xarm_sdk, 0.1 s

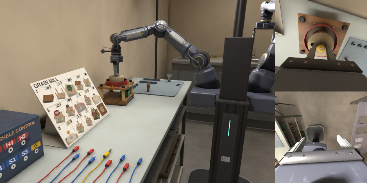R 402 -189 400, 0 0 -100, 0 -100 0, 110. L -103 722 191, 0 0 -100, 98 18 0, 35. Base. Camera -1453 73 474, 90 33 -27, 35 -94 0
right.set_servo_cartesian([402.4, -188.5, 399.5, 180.0, 0.1, -0.1])
right.set_gripper_position(850)
left.set_servo_cartesian([-102.8, 722.3, 191.4, -179.9, 0.1, 100.6])
left.set_gripper_position(268)
base.move(0.0, 0.0, 0.0)

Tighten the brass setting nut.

right.set_servo_cartesian([402.4, -188.7, 399.5, 180.0, 0.1, -0.1])
left.set_servo_cartesian([-103.2, 722.1, 191.2, -179.9, 0.2, 126.7])
base.move(-0.1, 0.0, 0.0)
